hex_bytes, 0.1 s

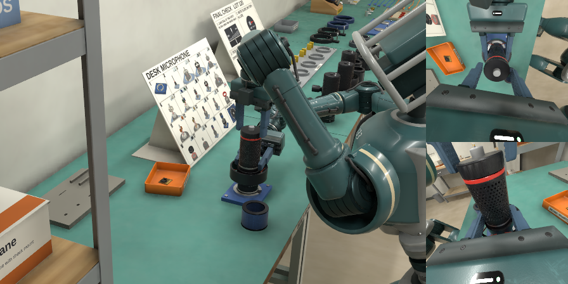R 117 698 1351, -41 25 -88, -91 0 42, 53. L 116 602 1347, 1 100 -1, 80 -1 -60, 61. Base. Camera 795, 1 43 90, 100 -3 0

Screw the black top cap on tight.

8008008008008008009A6800800800802800812CFF800800800
